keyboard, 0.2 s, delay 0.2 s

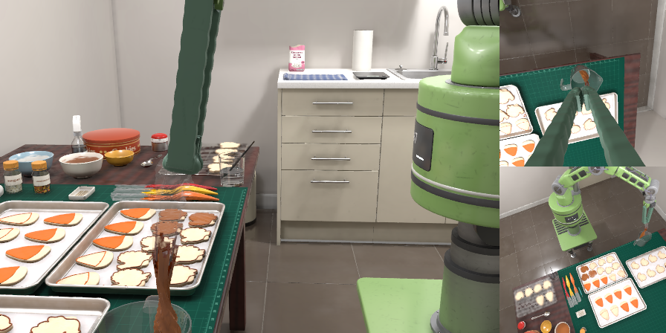R -77 163 601, -16 98 -13, -6 -14 -99, 0. Camera 517, 0 28 96, 100 1 0

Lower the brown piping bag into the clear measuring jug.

> f23 w1
